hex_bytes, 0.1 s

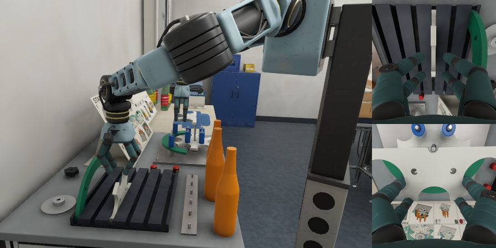R -9 284 1084, -1 100 0, -5 0 -100, 84, tips 18 -50 131, 19 50 132, -19 44 132, -19 -45 132. L -171 326 652, 0 100 0, -100 0 6, 28, tips 18 22 131, 19 -22 131, -19 -22 131, -19 22 131. Base. Camera 426, 1 29 96, 100 -4 0

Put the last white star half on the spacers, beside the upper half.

7ED8058327F781D81C61B80080080080080080080080080080080C8008057F48337E67F57FFBF4800800800800800800800800800800800800800800800
